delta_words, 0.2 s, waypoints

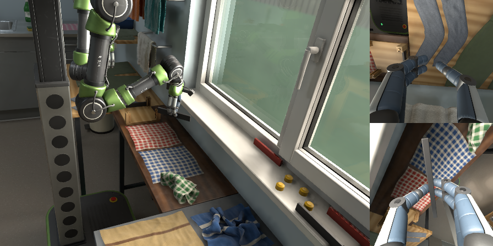R 13 591 1172, 0 100 -3, -39 -3 -92, 3, tips 0 -11 144, 12 9 147, -12 10 146. L -397 579 1698, 0 100 0, -42 0 91, 16, tips 0 18 146, 12 -15 146, -12 -15 146. Base. Camera 822, 5 48 88, 99 -10 0

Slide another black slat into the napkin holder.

R left 60 down 30 away 100 tipnear 1 ccw 19 tipleft 1 close 3t500528483i500474486m500476487 L right 1 tipaway 0 close 1t500499499i500500500m500500500 B500500500
